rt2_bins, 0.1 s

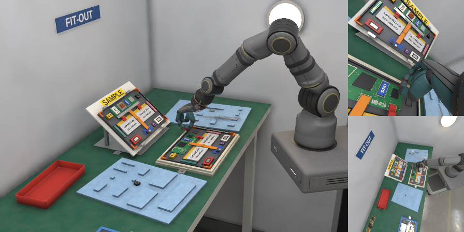R 469 -210 46, 6 4 -100, 65 -76 1, 0, tips 15 30 90, 16 46 92, 6 37 53. Base. Camera 716 1253 764, -13 -90 -41, -99 15 -3

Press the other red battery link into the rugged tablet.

0 130 146 128 128 128 138 255 128 128 128 128 128 128 128 128 128 128 128 128
